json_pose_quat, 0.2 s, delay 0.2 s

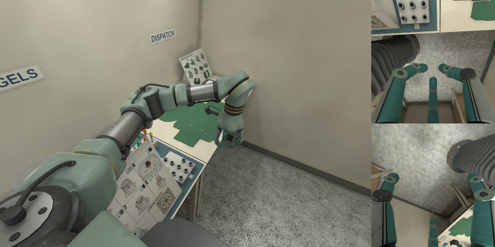R 309 -461 1345, 0 0 -100, 0 100 0, 142, tips 0 -82 147, 71 41 147, -71 41 147. L 529 138 1103, -1 0 -100, 89 47 0, 27, tips 0 22 147, 19 -11 147, -19 -11 146. Base. Head 33 40. Camera 97 44 1549, 64 41 -65, 54 -84 0
{"right": {"position": [0.309, -0.461, 1.345], "rotation": [0.001, 0.000, -1.000, -0.001], "gripper": 0.142, "thumb": [0.000, -0.082, 0.147], "index": [0.071, 0.041, 0.147], "middle": [-0.071, 0.041, 0.147]}, "left": {"position": [0.529, 0.138, 1.103], "rotation": [0.003, -0.517, -0.856, 0.001], "gripper": 0.027, "thumb": [0.000, 0.022, 0.147], "index": [0.019, -0.011, 0.147], "middle": [-0.019, -0.011, 0.146]}, "base": [0.000, 0.000, 0.000], "head": [0.572, 0.701]}

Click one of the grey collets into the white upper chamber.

{"right": {"position": [0.308, -0.460, 1.346], "rotation": [0.001, 0.000, -1.000, 0.000]}, "left": {"position": [0.528, 0.140, 1.104]}, "base": [0.010, -0.012, 0.070]}
